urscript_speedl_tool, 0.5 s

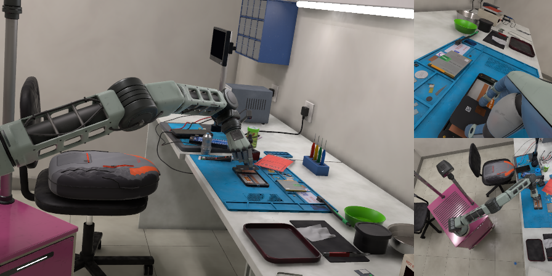R 194 484 1599, 36 93 7, 24 -2 -97, 20, tips 13 16 105, 13 61 105, 6 37 57, -9 34 50, -18 34 45. Camera 521, 3 25 97, 99 -13 0

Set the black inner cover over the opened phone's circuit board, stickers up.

speedl(in_tool([-0.012, -0.029, 0.022, 0.01, 0.00, -0.01]), a=5)
rq_move(240)
set_thumb([0.000, 0.000, 0.000])
set_index([0.000, 0.000, 0.000])
set_middle([0.000, 0.000, 0.000])
set_ring([0.000, 0.000, 0.000])
set_little([0.000, 0.000, 0.000])
